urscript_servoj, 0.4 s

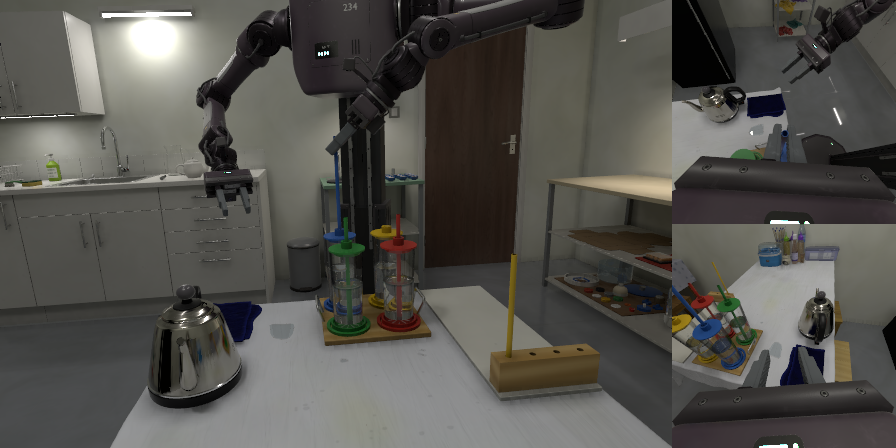R joints -32 56 -16 115 -8 -2 33, 397 -188 240, 65 54 -53, 64 -77 0, 40. L joints 74 64 -97 126 -36 2 62, 378 45 368, 8 -70 -71, -99 -12 0, 7. Torso joints 933. Base. Camera 1196 294 395, -93 -29 -22, -28 96 -4
servoj([-0.5558, 0.9816, -0.2877, 2.0123, -0.1352, -0.0344, 0.5772]) # right
rq_move(162) # right
servoj([1.2934, 1.1090, -1.6941, 2.1993, -0.6254, 0.0342, 1.0760]) # left
rq_move(239) # left
set_torso([0.933])
set_base([0.000, 0.000, 0.0000])

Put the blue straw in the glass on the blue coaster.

servoj([-0.5544, 0.9811, -0.2884, 2.0113, -0.1360, -0.0344, 0.5773]) # right
servoj([1.2357, 1.0823, -1.7196, 2.1484, -0.5767, 0.0164, 1.0132]) # left
rq_move(245) # left
set_base([0.000, 0.000, 0.0001])
